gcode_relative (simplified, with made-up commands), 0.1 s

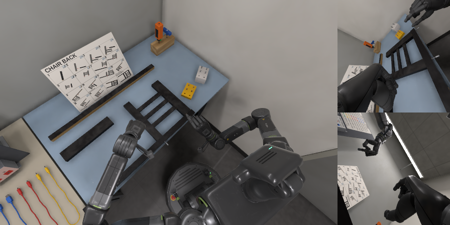R 431 -56 122, 99 11 -3, -3 47 88, 40, tips 15 9 125, 15 84 126, 6 44 74, -10 40 66, -22 39 59. L 477 238 151, 22 14 -97, -57 82 -1, 0, tips 21 -44 80, 18 -47 124, 6 -43 75, -10 -40 66, -23 -39 60. Base. Camera 209 270 930, 34 -27 -90, -50 -86 7

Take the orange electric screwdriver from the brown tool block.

T1 G91 G1 X12.2 Y-19.0 Z6.5 A-2.8 B-0.1 C-0.9 S39.9
